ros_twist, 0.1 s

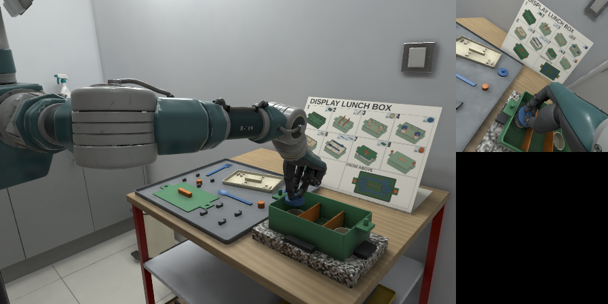R 442 -530 111, 3 13 -99, 99 -13 1, 4, tips 15 33 125, 24 50 125, 7 54 125, -11 43 56, -22 42 51. Base. Camera -190 -855 434, 73 61 -30, 63 -78 -4

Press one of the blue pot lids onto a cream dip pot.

twist: {linear: {x: 0.000, y: 0.000, z: 0.000}, angular: {x: 0.00, y: 0.00, z: 0.00}}
gripper: {position: 0.000}
thumb: {thumb_x: 0.000, thumb_y: 0.000, thumb_z: 0.000}
index: {index_x: 0.000, index_y: 0.000, index_z: 0.000}
middle: {middle_x: 0.000, middle_y: 0.000, middle_z: 0.000}
ring: {ring_x: 0.000, ring_y: 0.000, ring_z: 0.000}
little: {little_x: 0.000, little_y: 0.000, little_z: 0.000}
cmd_vel: {linear: {x: 0.000, y: 0.000}, angular: {z: 0.00}}
